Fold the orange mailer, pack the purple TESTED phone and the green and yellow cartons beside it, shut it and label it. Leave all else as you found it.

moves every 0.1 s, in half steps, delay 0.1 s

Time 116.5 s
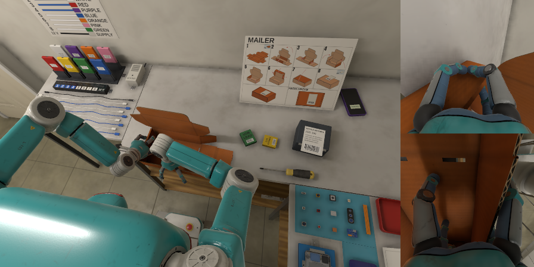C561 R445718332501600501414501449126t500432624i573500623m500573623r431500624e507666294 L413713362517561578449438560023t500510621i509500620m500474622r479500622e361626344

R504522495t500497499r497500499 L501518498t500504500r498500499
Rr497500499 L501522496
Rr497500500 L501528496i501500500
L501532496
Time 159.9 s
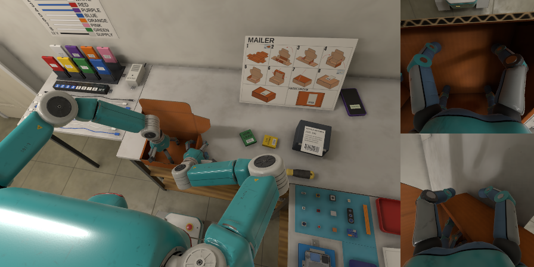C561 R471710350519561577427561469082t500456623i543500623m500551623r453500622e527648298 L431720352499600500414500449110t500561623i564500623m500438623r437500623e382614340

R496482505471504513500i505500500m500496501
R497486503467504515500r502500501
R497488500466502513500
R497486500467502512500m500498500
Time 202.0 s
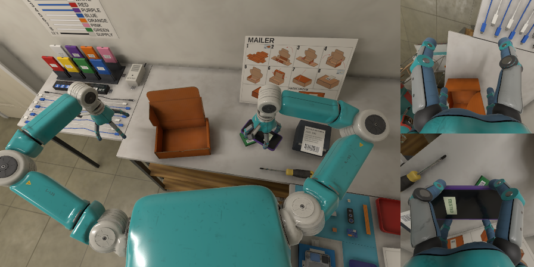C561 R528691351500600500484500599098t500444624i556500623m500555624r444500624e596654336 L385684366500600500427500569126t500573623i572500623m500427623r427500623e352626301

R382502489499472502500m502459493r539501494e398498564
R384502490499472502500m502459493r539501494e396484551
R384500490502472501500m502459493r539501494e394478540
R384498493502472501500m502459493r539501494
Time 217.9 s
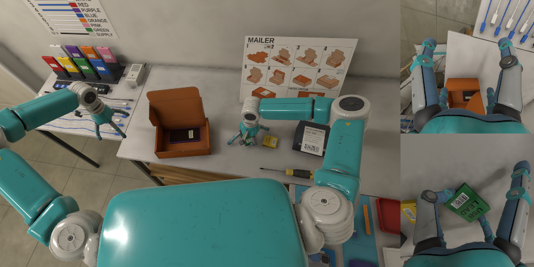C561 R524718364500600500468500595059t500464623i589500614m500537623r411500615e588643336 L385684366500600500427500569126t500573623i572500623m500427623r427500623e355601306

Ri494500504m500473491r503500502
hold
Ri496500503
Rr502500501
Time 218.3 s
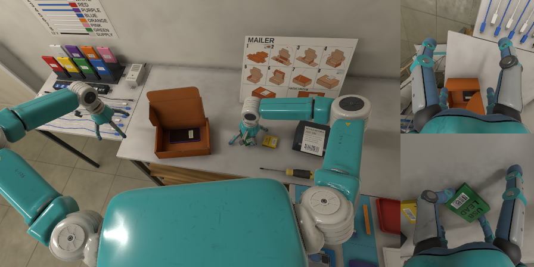C561 R524718364500600500468500595059t500464623i583500618m500537623r415500617e588643336 L385684366500600500427500569126t500573623i572500623m500427623r427500623e355601306

hold
Ri502500499r503500502
hold
Rr503500502
Rr501500500
hold
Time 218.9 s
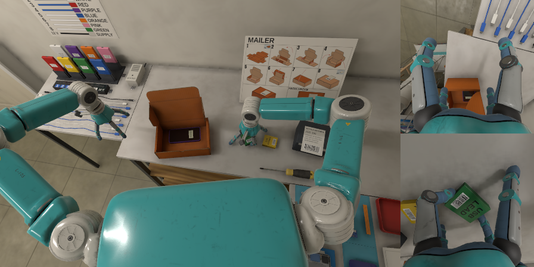C561 R524718364500600500468500595059t500464623i584500618m500537623r419500620e588643336 L385684366500600500427500569126t500573623i572500623m500427623r427500623e355601306

R500494500
R500488500r502500501
R501478498r504500502
R500470497
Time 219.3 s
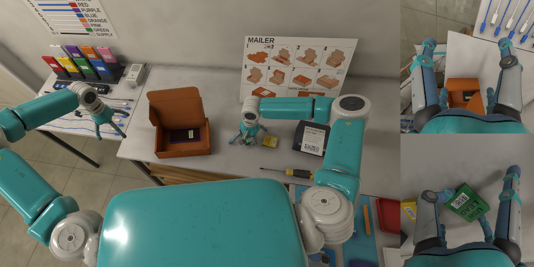C561 R524716364500600500468500595059t500464623i584500618m500537623r420500620e588642336 L385684366500600500427500569126t500573623i572500623m500427623r427500623e355601306

R500464497
R500460500
R500462500r502500501
R500468497
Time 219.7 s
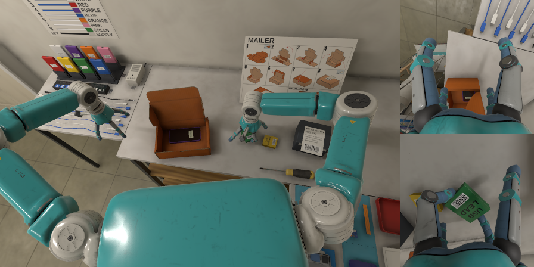C561 R524709364500600500468500595059t500464623i584500618m500537623r423500621e589638336 L385684366500600500427500569126t500573623i572500623m500427623r427500623e355601306

R500480497
R500490500
hold
hold
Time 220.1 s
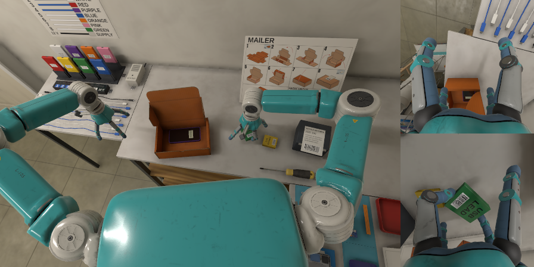C561 R524706364500600500468500595059t500464623i584500618m500537623r424500622e589637336 L385684366500600500427500569126t500573623i572500623m500427623r427500623e355601306

R500494497
R498480496
R492462491
R477444478
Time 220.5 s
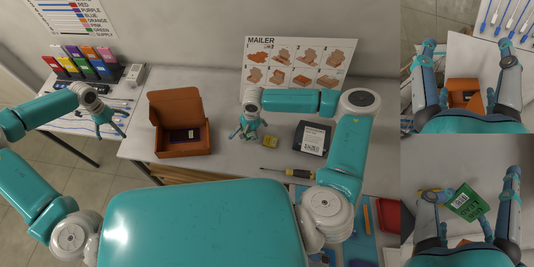C561 R523702363500600500468500595059t500464623i584500618m500537623r424500622e589635336 L385684366500600500427500569126t500573623i572500623m500427623r427500623e355601306

R457438467500498500500
R435458459500496500500
R418484455500496500500e439498530
R406498456500494500500e424504533
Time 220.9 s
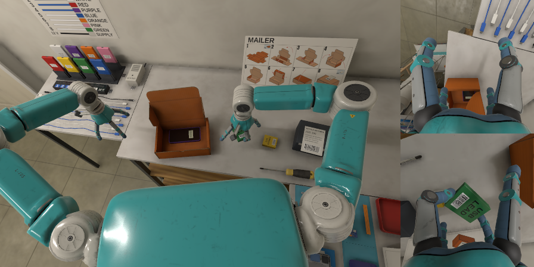C561 R510694355500600501466500594059t500464623i584500618m500537623r424500622e581632340 L385684366500600500427500569126t500573623i572500623m500427623r427500623e355601306

R404502462500494500500e413510530
R404502472499494502500e407512525
R400502480499492502500e401512519
R398500489500492500500e400508514
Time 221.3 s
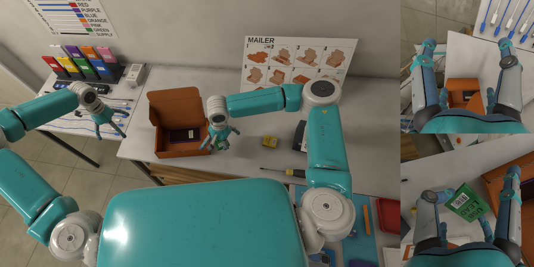C561 R489695349500600500461500592059t500464623i584500618m500537623r424500622e561634346 L385684366500600500427500569126t500573623i572500623m500427623r427500623e355601306

R396498494502492501500e398504507
R399498497502490501500
R398498499502486501500
R402498502500476503500
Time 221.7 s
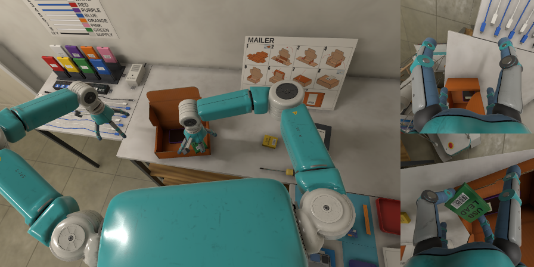C561 R466696348500600500454500589059t500464623i584500618m500537623r424500622e538635346 L385684366500600500427500569126t500573623i572500623m500427623r427500623e355601306

R411498504499464504500
R430498507499454504500
R452500507499450504500
R465498508501450506500
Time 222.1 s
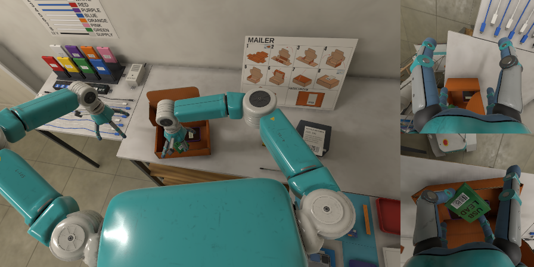C561 R450696349498600498428500569059t500464623i584500618m500537623r424500622e523636342 L385684366500600500427500569126t500573623i572500623m500427623r427500623e355601306

R472498508501450506500
R476498507501448506500
R482498506501448506500e487498494
R491498505501448506500e494494498
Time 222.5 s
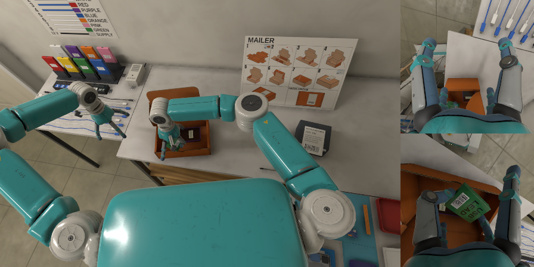C561 R445696351496600496407497537059t500464623i584500618m500537623r424500622e519637340 L385684366500600500427500569126t500573623i572500623m500427623r427500623e355601306

R496498505502450507500
R497500503501458506500
R499500502502466504500
R498498499502476501500
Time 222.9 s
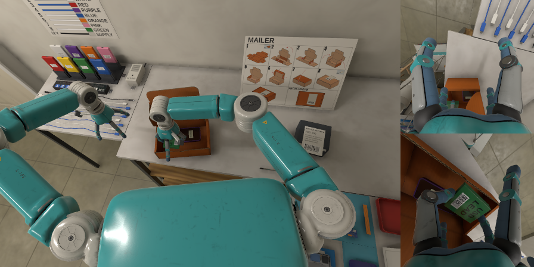C561 R444697352493600495400494505059t500464623i584500618m500537623r424500622e519637340 L385684366500600500427500569126t500573623i572500623m500427623r427500623e355601306

R500496500502482501500
hold
hold
hold
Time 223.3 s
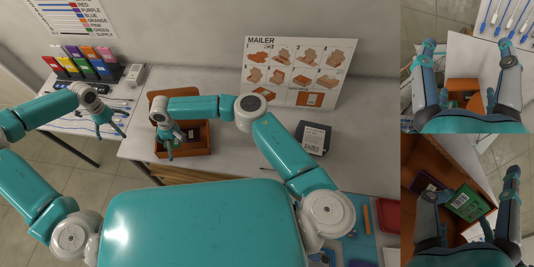C561 R444697352493600495400493497059t500464623i584500618m500537623r424500622e519637340 L385684366500600500427500569126t500573623i572500623m500427623r427500623e355601306

R500512500499500502500
R500528500497500500500
R500540500
R498548499
